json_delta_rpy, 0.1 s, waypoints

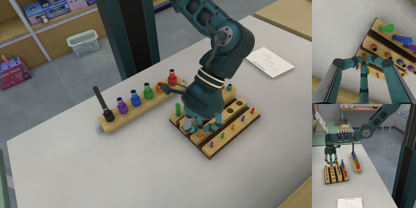R 540 -177 69, 0 -1 -100, 0 100 -1, 11, tips 0 -13 152, 11 7 152, -13 7 152. Camera 746 -411 546, -56 31 -77, 59 80 -11

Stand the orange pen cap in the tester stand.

{"arm": {"position": {"x": -0.5, "y": -0.2, "z": 20.9}, "rotation": {"roll": 0.1, "pitch": 0.2, "yaw": -0.3}, "grip": 0.00, "thumb": {"thumb_x": 0.0, "thumb_y": 9.2, "thumb_z": -4.7}, "index": {"index_x": -12.8, "index_y": -7.1, "index_z": -7.6}, "middle": {"middle_x": 12.2, "middle_y": -7.6, "middle_z": -6.8}}}
